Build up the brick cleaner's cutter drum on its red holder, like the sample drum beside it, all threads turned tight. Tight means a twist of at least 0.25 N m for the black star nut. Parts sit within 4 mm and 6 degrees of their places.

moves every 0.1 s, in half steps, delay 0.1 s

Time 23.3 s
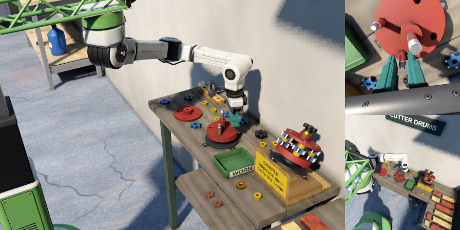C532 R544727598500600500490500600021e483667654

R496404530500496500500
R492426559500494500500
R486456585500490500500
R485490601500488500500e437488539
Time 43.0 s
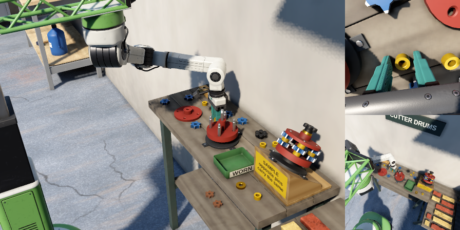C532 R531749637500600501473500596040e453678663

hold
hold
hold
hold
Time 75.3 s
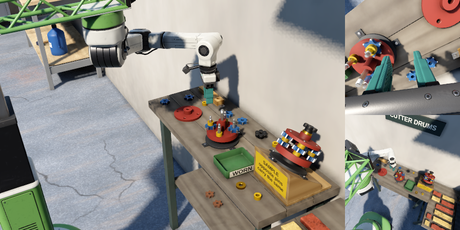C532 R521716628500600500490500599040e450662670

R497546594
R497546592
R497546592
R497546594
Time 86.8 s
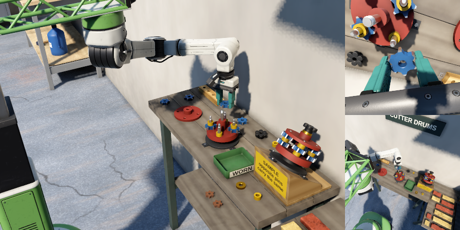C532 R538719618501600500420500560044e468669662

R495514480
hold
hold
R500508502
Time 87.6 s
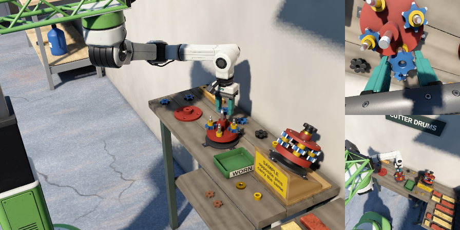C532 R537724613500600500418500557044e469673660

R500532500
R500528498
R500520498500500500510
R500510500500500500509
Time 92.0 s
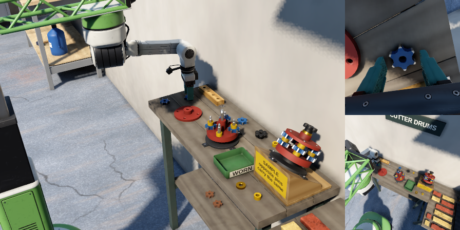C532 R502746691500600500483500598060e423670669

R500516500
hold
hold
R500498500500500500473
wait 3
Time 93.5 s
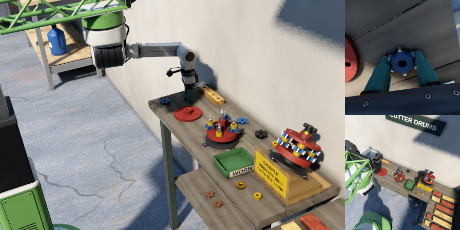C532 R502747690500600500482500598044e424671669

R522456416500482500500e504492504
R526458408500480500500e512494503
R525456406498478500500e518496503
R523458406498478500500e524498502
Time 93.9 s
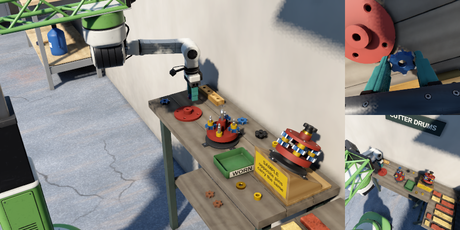C532 R507738673500600501469499595044e425668670

R523458406498480500500e532500502
R523458406500480500500e540500501
R525458406500478500500e546500501
R526458408500478500500
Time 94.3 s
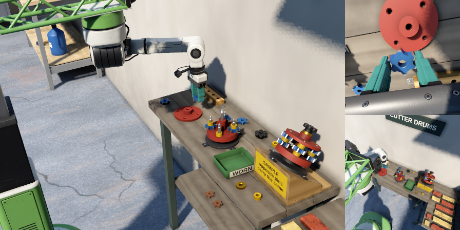C532 R512729653500600500455500589044e431668670

R526458408498480500500
R524458408498480500500
R524458408500478500500e572492493
R523458406500478500500e580466496
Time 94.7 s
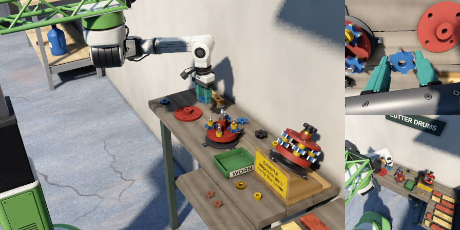C532 R517720633500600500441500581044e443669669

R523458406500480500500e584464492
R526458408498480500500e587460486
R526460408498478500500e591458480
R525470406500478500500e592472469
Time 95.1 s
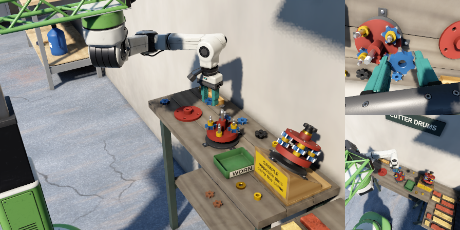C532 R523711612500600500429500571044e462662667

R524486408500480500500e583498460
R519520428500484500500e559520462
R513554453500488500500e532534470
R506566475e509538481
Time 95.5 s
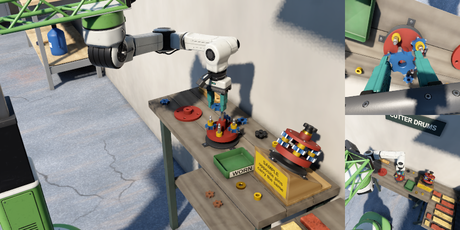C532 R528709594500600500420500560044e479660660

R501556490e495532492
R500532498e494518498
Re496506500
hold
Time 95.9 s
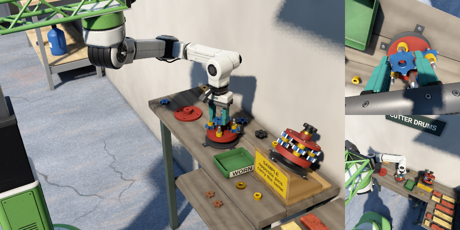C532 R528720590500600500418500558044e480666657

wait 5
R498500500
hold
R500498500
hold
R500504500
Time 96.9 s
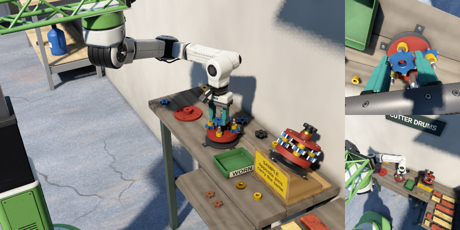C532 R528720591500600500418500558044e480666657

R500514500
R500522500
R498524500
R498528500
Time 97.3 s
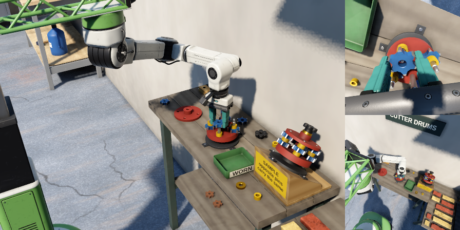C532 R528724591500600500418500558044e479668657

R500532500
R500530500e496512498
R500524500e496506500
R500514500500498500510
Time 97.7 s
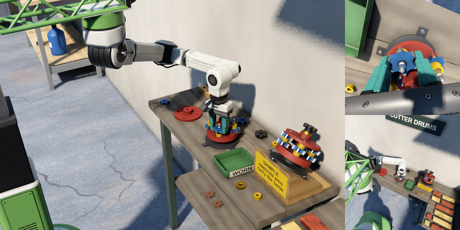C532 R528731591500600500418500558044e478671656

R500506498500498500509
hold
hold
hold
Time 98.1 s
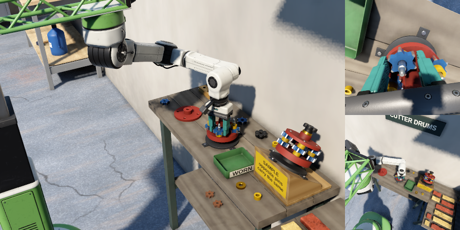C532 R528732591500600500418500557054e478672656

hold
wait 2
R502466504500502500500
R509436513500506498507
R525432538502514498500
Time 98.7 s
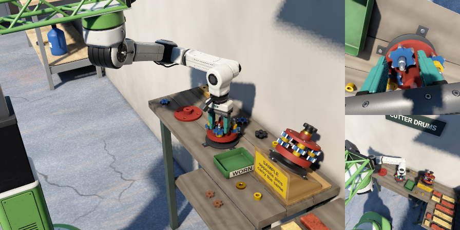C532 R529727591500600500418500558053e478671656

R545446563504524498500e500444522
R558472582506530496500
R565498590506532494500
R565510592505534492500
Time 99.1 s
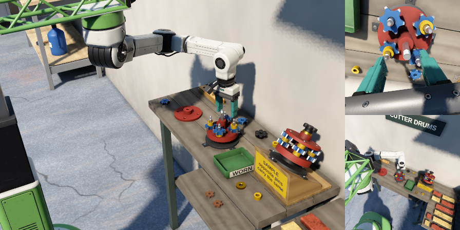C532 R541719608504600503433500574060e477660661

R565514590505534492500e489484511
R562528588505532492500e494488506
R558544580506530494500e496506500
R542562559506522494500e501526492
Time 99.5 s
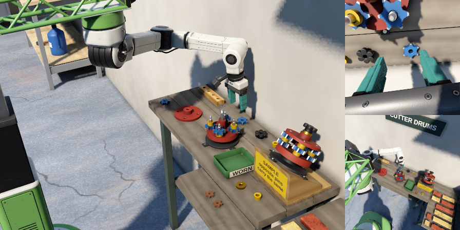C532 R553723625510599505450501587060e475658662

R527574536504514496500e501536488
R513576517502508498500e499538488
R504564506e499532488
R500538500e498518494
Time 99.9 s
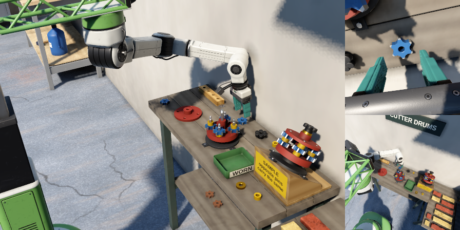C532 R558739632512599506459500591060e476664660

R500512498500500498500
hold
hold
R498512498
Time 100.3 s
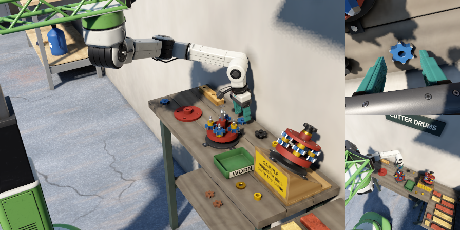C532 R558742632513599506459500591060e476667659

R498526498500502500500
R498530498
R500526498
R500516498
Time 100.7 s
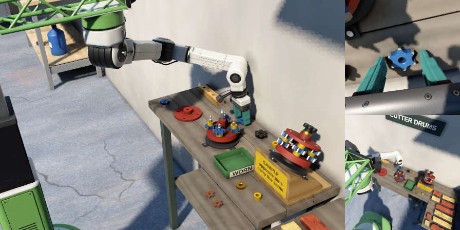C532 R558747632513599506460500591060e475669658

hold
hold
R500498500500500500473
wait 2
R500500500
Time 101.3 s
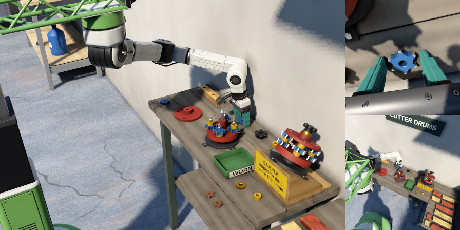C532 R558748632513599505460500591058e475671658

hold
hold
R498484500
R496456500
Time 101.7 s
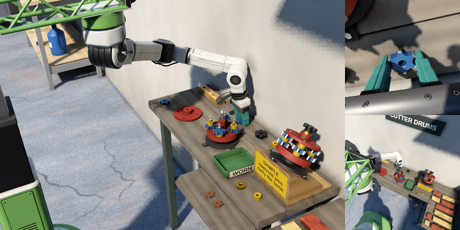C532 R558748632513599505460500591044e475671658

R490430499500502500500e491460521
R478414496500506500500
R458416495500512500500
R435430491500520502500
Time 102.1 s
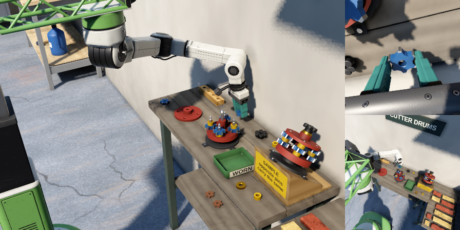C532 R555735632513599505462500592044e473664662

R421446484500524502500e444470532
R414460472500528500500e442474528
R417468458498530500500e447482522
R424470441498530502500e465486515
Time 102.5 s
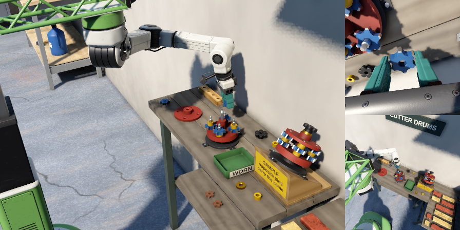C532 R540723628514599504478500597044e461657669

R435472428500530502500e488486507
R446478420500530502500e510490499
R459494427500526500500e518500495
R472514448498518500500
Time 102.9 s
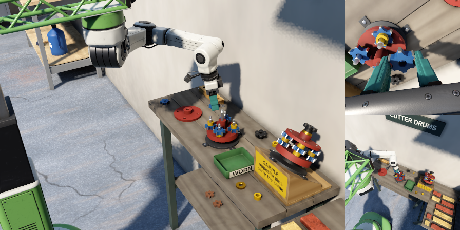C532 R525717614514599500500500600044e458654671

R486520471498510500500
R495512486
hold
hold
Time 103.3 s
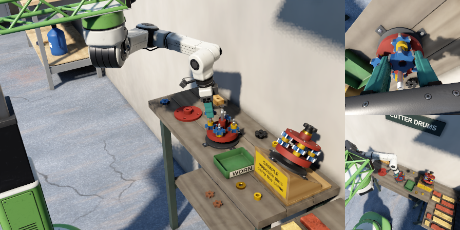C532 R521720606514599498509500600044e459657670

hold
R500508500
R500520500
R500528502
R500528500
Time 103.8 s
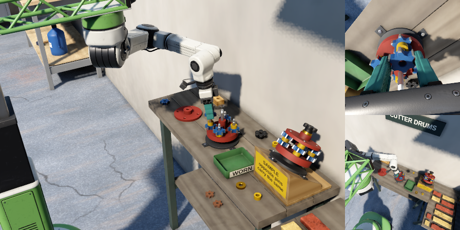C532 R521722606514599498509500600044e459658669

R500524500
R500518500500500500510
R500510500500500500509
R500504498
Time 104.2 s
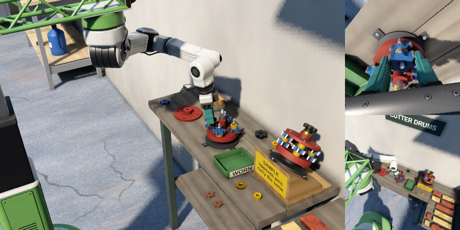C532 R522728606514599498509500600044e459661669

hold
hold
hold
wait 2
R498468504
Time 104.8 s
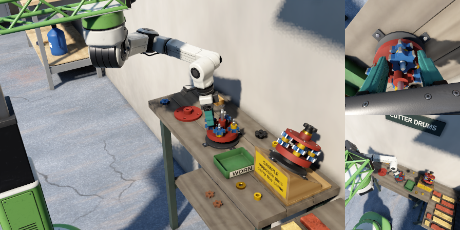C532 R522728606514599498509500600053e459662668

R493440511500498502507e497462510
R476440536e465452521
R460458561500500504500
R449486578500500504500
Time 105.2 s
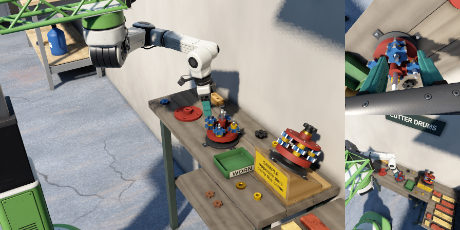C532 R518718612513599499508500600053e456655671

R446512582500498504500
R444526586500498504500
R446530586500498506500e406490505
R446530584
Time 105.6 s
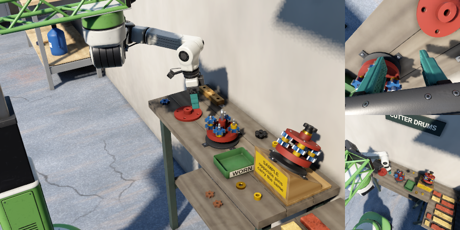C532 R506721630510599499507500600060e434653674

R446530584500498504500
R444530584500498506500
R446528586
R444528586502500504500e437492486
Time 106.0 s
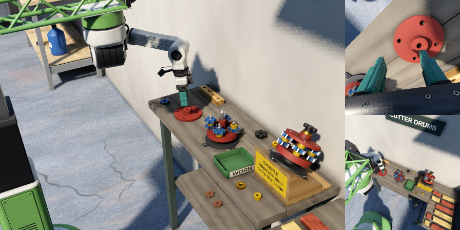C532 R495727648506600499506501600060e416652673

R444528586502498504500e445492486
R446530584500498506500e455496487
R446530584e461498487
R446528584500498504500e463502487
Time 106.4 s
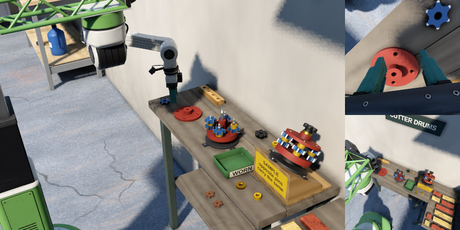C532 R483734667503600499505501600060e403651670

R448528582502498504500e471504488
R458532563e483510491
R471530544500500504500e492512495
R485518521
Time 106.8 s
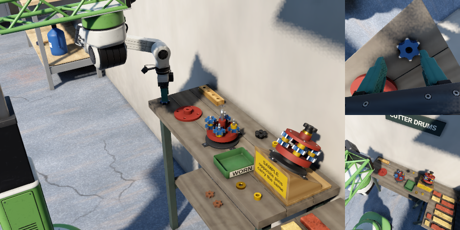C532 R473741682501600500504500600060e397652668

hold
R500500500
hold
R500500500
R502510504
